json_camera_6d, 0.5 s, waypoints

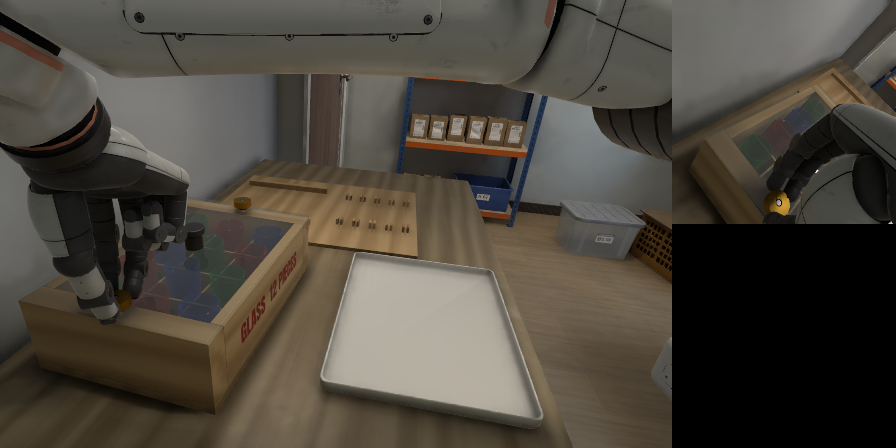R -232 70 413, -7 91 42, -12 -42 90, 20, tips 19 44 176, 33 85 177, 9 85 177, -14 60 80, -31 59 72. Base. Camera 376, 6 -90 -42
{"arm": {"position": [-0.232, 0.070, 0.413], "rotation": [-0.990, -0.011, -0.142, -0.124, -0.421, 0.899], "gripper": 0.020, "thumb": [0.019, 0.044, 0.176], "index": [0.033, 0.085, 0.177], "middle": [0.009, 0.085, 0.177], "ring": [-0.014, 0.060, 0.080], "little": [-0.031, 0.059, 0.072]}, "base": [0.000, 0.000, 0.000]}

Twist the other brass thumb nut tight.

{"arm": {"position": [-0.231, 0.071, 0.414], "rotation": [-0.992, -0.013, -0.127, -0.110, -0.416, 0.903], "gripper": 0.027, "thumb": [0.020, 0.041, 0.176], "index": [0.034, 0.089, 0.178], "middle": [0.009, 0.089, 0.177], "ring": [-0.015, 0.060, 0.080], "little": [-0.030, 0.059, 0.072]}, "base": [0.000, 0.000, 0.000]}
